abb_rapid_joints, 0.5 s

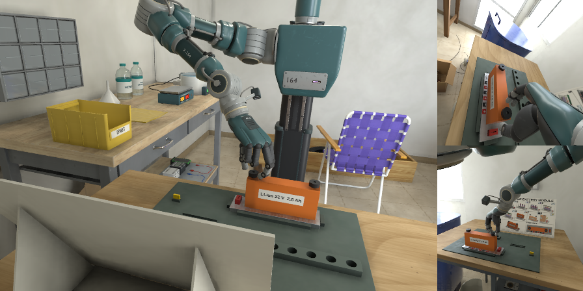R joints 114 50 -137 125 70 -23 24, 431 -72 940, 0 -1 -100, 51 86 -1, 42, tips 15 18 124, 24 75 126, 7 75 125, -10 41 65, -22 40 58. Torso joints 722. Base. Camera 1102 28 1250, -90 -26 -35, -29 96 4
MoveAbsJ [114.2,49.6,-136.7,125.3,70.4,-23.4,23.8], vmax, fine, tool0;
g_MoveTo 42.1;
Set_thumb [15.1,18.1,124.0];
Set_index [24.2,74.9,125.5];
Set_middle [6.7,75.4,124.9];
Set_ring [-9.8,40.5,64.8];
Set_little [-21.6,39.6,58.4];
Set_torso [722.3];
Set_base [0.0,0.0,0.0];

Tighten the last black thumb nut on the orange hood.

MoveAbsJ [104.0,51.4,-123.2,114.8,115.5,-35.7,-44.5], vmax, fine, tool0;
g_MoveTo 42.4;
Set_thumb [15.2,18.1,124.0];
Set_index [24.2,75.5,124.8];
Set_middle [6.7,75.2,124.8];
Set_ring [-9.8,40.6,65.8];
Set_little [-21.2,38.6,59.8];
